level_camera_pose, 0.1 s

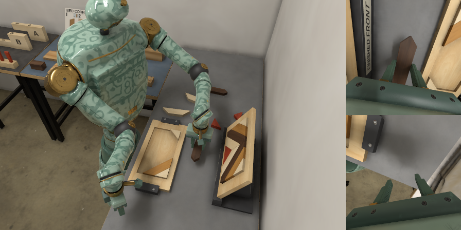R -202 968 455, -1 100 0, 42 1 -91, 60. L 120 992 750, 0 100 -1, -96 0 28, 38. Base. Camera 1063, 0 72 69, 100 0 0
R450742364499600500542501409060 L530748438500600499404500528038 B500500500

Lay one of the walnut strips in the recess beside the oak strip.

L519746434500600500409500541032
